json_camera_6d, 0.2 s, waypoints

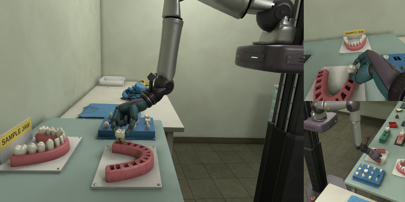R -104 100 703, -18 86 -47, -98 -9 20, 16, tips 15 25 124, 16 67 125, 7 45 63, -10 42 56, -22 42 51. Base. Camera 352, 4 -97 -24
{"arm": {"position": [-0.104, 0.100, 0.703], "rotation": [-0.130, -0.499, -0.857, -0.975, -0.092, 0.201], "gripper": 0.016, "thumb": [0.015, 0.025, 0.124], "index": [0.016, 0.067, 0.125], "middle": [0.007, 0.045, 0.063], "ring": [-0.010, 0.042, 0.056], "little": [-0.022, 0.042, 0.051]}, "base": [0.000, 0.000, 0.000]}

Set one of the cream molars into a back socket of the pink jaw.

{"arm": {"position": [-0.104, 0.108, 0.705], "rotation": [-0.131, -0.499, -0.857, -0.975, -0.092, 0.202], "gripper": 0.001, "thumb": [0.017, 0.043, 0.119], "index": [0.018, 0.050, 0.121], "middle": [0.007, 0.045, 0.063], "ring": [-0.010, 0.042, 0.056], "little": [-0.021, 0.042, 0.051]}, "base": [0.000, 0.000, 0.000]}
